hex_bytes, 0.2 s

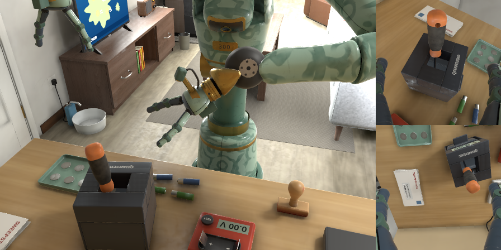R -214 206 572, 0 100 0, 95 0 -30, 83, tips 0 -50 96, 0 49 97. L -61 320 493, -85 48 -19, -24 -4 97, 83, tips 0 50 97, 0 -49 97. Camera 556, -2 55 84, 100 3 0

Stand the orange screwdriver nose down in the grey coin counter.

done
